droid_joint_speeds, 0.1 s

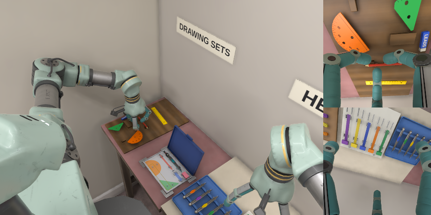R joints 98 12 -90 91 -119 112 133, 482 9 895, 0 0 -100, 0 100 0, 142, tips 0 -82 147, 71 41 147, -71 41 147. L joints 25 90 -47 97 -116 75 112, 347 583 715, 7 2 -100, -56 82 -3, 24, tips 0 21 133, 18 -10 133, -17 -10 133. Torso joints 243. Base. Camera 139 -168 1505, 29 68 -67, 91 -41 -2

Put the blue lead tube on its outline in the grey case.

[0.00, 0.00, 0.00, 0.00, 0.00, 0.00, 0.00, 0.00, 0.000, 0.000, 0.000, 0.000, 0.000, 0.000, 0.000, 0.000, 0.000, -0.03, -0.03, 0.01, -0.61, 0.20, 0.12, 0.77, 0.83, 0.000, 0.000, 0.000, 0.000, 0.000, 0.000, 0.000, 0.000, 0.000, 0.000, 0.000, 0.000, 0.00]
